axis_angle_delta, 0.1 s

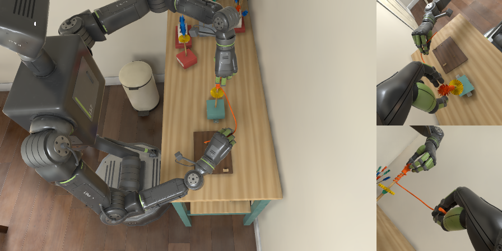R 563 -66 177, 59 67 -44, 29 33 90, 0, tips 15 43 124, 23 49 125, 6 48 125, -10 43 56, -22 42 51. L 540 125 281, 0 34 -94, 0 94 34, 28, tips 15 -26 124, 24 -70 125, 6 -69 125, -10 -40 66, -21 -39 60. Base. Camera 471 -515 1056, -6 48 -87, 100 -2 -8

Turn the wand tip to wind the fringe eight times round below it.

right position: 0.0 0.0 0.1; thumb: 0.2 1.5 -0.6; index: -0.2 -0.8 -0.3; middle: -0.1 -0.7 -0.4; ring: 0.0 0.0 0.0; little: 0.0 0.0 0.0
left position: 0.0 0.0 -0.1; rotation: 0.06 0.05 -1.00 4.8; gripper: 1.9; thumb: 0.0 -0.3 0.0; index: 0.0 1.0 0.0; middle: 0.0 0.3 0.0; ring: 0.0 0.0 0.0; little: 0.1 0.0 -0.1
base: 0.0 0.0 0.0
